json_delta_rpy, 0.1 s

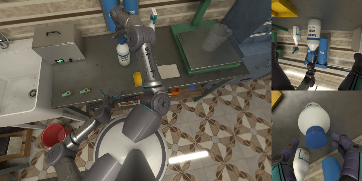R 394 -446 226, 8 -6 -99, 98 17 7, 51, tips 0 -34 96, 8 28 96, -8 28 96. L 265 -172 150, 42 -80 -42, 89 46 0, 83, tips 0 62 88, 8 -62 89, -8 -62 89. Camera 12 -46 788, 21 -30 -93, -82 -57 0

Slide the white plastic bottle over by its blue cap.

{"right": {"position": {"x": 0.5, "y": 0.2, "z": -1.7}, "grip": 0.51, "thumb": {"thumb_x": 0.0, "thumb_y": 2.0, "thumb_z": 0.0}, "index": {"index_x": 0.0, "index_y": -2.3, "index_z": 0.0}, "middle": {"middle_x": 0.0, "middle_y": -2.3, "middle_z": 0.0}}}
